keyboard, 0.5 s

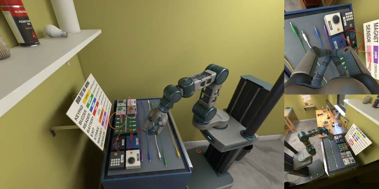R 30 580 495, -43 89 -11, -52 -14 84, 6, tips 0 -13 156, 13 0 156, 0 13 157, -13 0 156. Base. Camera 1676, -1 55 83, 100 1 0

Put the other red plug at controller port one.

> a110 f2 w60 i9 q9 j17 x6 thumb 0 4 -3 index -5 0 -6 middle 0 -5 -5 ring 5 0 -5
